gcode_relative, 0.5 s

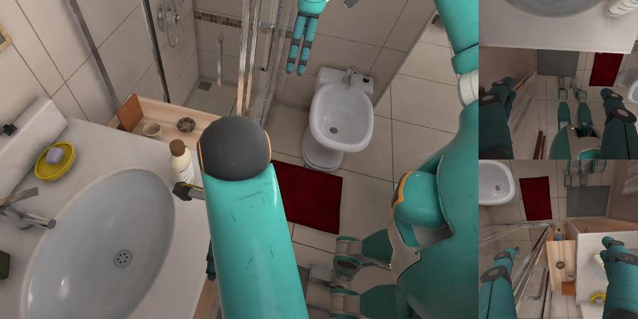R 451 -244 346, -3 0 -100, 0 100 0, 126, tips 0 -75 146, 12 74 147, -12 74 147. L 481 167 253, -3 0 -100, 0 -100 0, 126, tips 0 75 145, 12 -74 147, -12 -74 147. Camera 450 323 714, 11 -54 -83, -96 -28 5

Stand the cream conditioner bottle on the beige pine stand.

T1 G91 G1 X-3.0 Y-0.3 Z-39.9 A-0.1 B-0.6 C-0.1 S126.1
T2 G91 G1 X-1.2 Y-0.5 Z-39.1 A-0.2 B-0.6 C0.0 S126.1
